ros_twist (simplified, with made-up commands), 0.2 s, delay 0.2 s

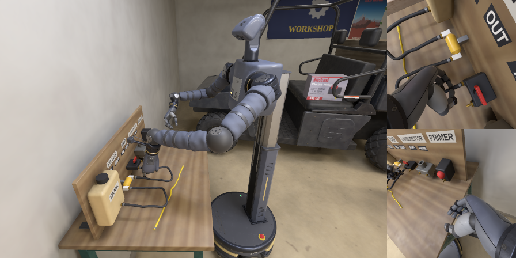R 465 -227 106, -36 68 -64, 90 8 -42, 21, tips 15 29 124, 21 65 125, 4 65 125, -12 65 122, -27 68 110. L 633 166 60, 22 -66 -72, -14 -75 64, 0, tips 18 -36 106, 19 -55 108, 7 -46 63, -10 -43 56, -22 -42 51. Base. Camera 490 965 655, -12 -89 -44, -99 15 -2

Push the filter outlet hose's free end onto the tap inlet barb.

right_twist: {linear: {x: 0.000, y: 0.000, z: 0.000}, angular: {x: 0.00, y: 0.00, z: 0.00}}
right_gripper: {position: 0.021}
right_thumb: {thumb_x: 0.000, thumb_y: 0.000, thumb_z: 0.000}
right_index: {index_x: 0.000, index_y: 0.000, index_z: 0.000}
right_middle: {middle_x: 0.000, middle_y: 0.000, middle_z: 0.000}
right_ring: {ring_x: 0.000, ring_y: 0.000, ring_z: 0.000}
right_little: {little_x: 0.000, little_y: 0.000, little_z: 0.000}
left_twist: {linear: {x: 0.001, y: -0.002, z: -0.001}, angular: {x: 0.00, y: 0.00, z: 0.00}}
left_gripper: {position: 0.012}
left_thumb: {thumb_x: -0.002, thumb_y: 0.045, thumb_z: 0.013}
left_index: {index_x: -0.005, index_y: -0.043, index_z: 0.011}
left_middle: {middle_x: 0.000, middle_y: 0.000, middle_z: 0.000}
left_ring: {ring_x: 0.000, ring_y: -0.002, ring_z: 0.006}
left_little: {little_x: 0.000, little_y: 0.001, little_z: 0.008}
cmd_vel: {linear: {x: 0.000, y: 0.000}, angular: {z: 0.00}}
